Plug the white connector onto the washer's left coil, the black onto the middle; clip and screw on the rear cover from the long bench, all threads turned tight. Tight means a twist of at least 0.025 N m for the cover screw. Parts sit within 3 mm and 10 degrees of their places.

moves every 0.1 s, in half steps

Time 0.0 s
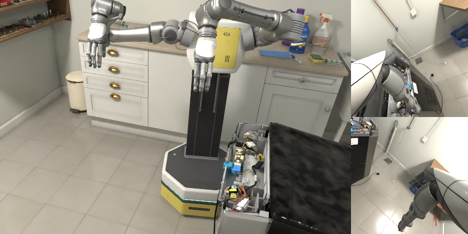C532 R427617555500600500492500400104t509490633i525612635m507613635r489613631e408619648 L526608489500600500508500600104t509510633i525388635m506387635r489387631e613569536

R502498503 L502498503
R502494503 L504494502
R504482502e499484498 L504484502e494488499
R503468500e499468498 L504468502e494472499
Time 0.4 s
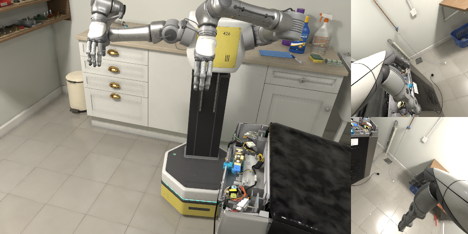C532 R427615555500600500492500400104t509490633i525612635m507613635r489613631e408618648 L526606489500600500508500600104t509510633i525388635m506387635r489387631e613568536

R504454502e499456498 L502454503e494460499
R502446503e499450498 L502446503e493454500
R502442503e499446498 L502444503e494452502
R502450503e499452498 L504452502e496458501
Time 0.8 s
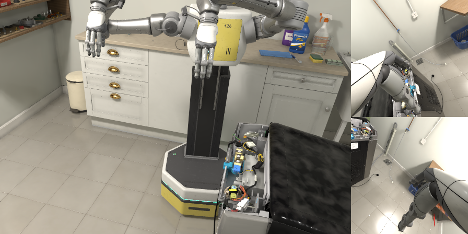C532 R427604555500600500492500400104t509490633i525612635m507613635r489613631e407608648 L526595490500600500508500600104t509510633i525388635m506387635r489387631e613558536

R502456503e499458498 L503458500e494462499
R503454500e500456497 L503456500e494460499
R503452500e499452498 L502452503e494456499
R502454503e500454500 L503452505e496458501
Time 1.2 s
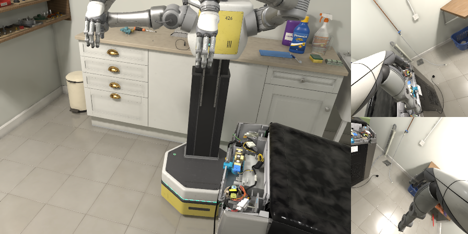C532 R427595555500600501492501400104t509490633i525612635m507613635r489613631e407598647 L526586489500600500508500600104t509510633i525388635m506387635r489387631e613549536

R503458505e500460500 L504458502e494462499
R502458503e500460500 L504460502e494462499
R503458500e500458500 L502460503e494462499
R503466500e501464502 L502466503e496466498
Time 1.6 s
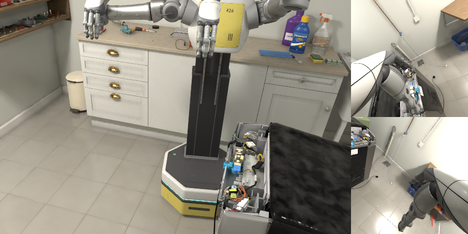C532 R427587555500600500492500400104t509490633i525612635m507613635r489613631e407589648 L526577489500600500508500600104t509510633i525388635m506387635r489387631e613540536

R504480502e501478502 L504480502e498482497
Le496494498
R502498503
hold
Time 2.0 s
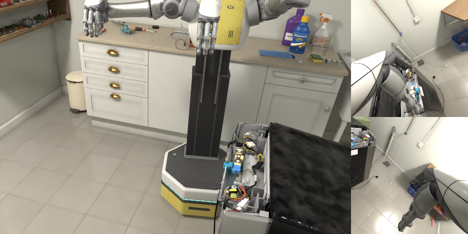C532 R427585555500600500492500400104t509490633i525612635m507613635r489613631e408587648 L526576489500600500508500600104t509510633i525388635m506387635r489387631e613537536

hold
L502496503
hold
Rr500491501
Rr499460495
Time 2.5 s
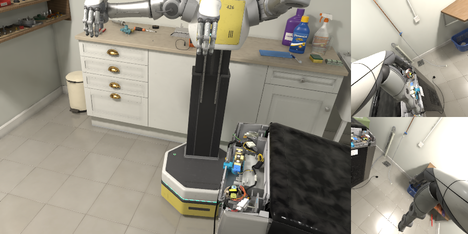C532 R427585555500600500492500400104t509490633i525612635m507613635r489608632e408587648 L526576489500600500508500600104t509510633i525388635m506387635r489387631e613537536

Ri501500500r500434467
Rr500444446
Rr502472451
Rr501494474
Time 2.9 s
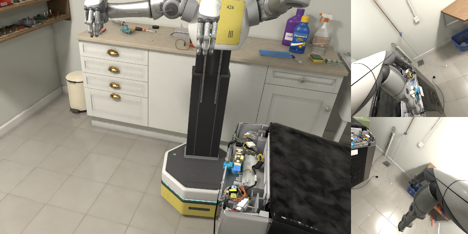C532 R427585555500600500492500400104t509490633i526612635m507613635r489543579e408587648 L526576489500600500508500600104t509510633i525388635m506387635r489387631e613537536

Rr501498491
Rr500500494
Rr500501496 Lm500501500
Li497500500m499516499r500509501
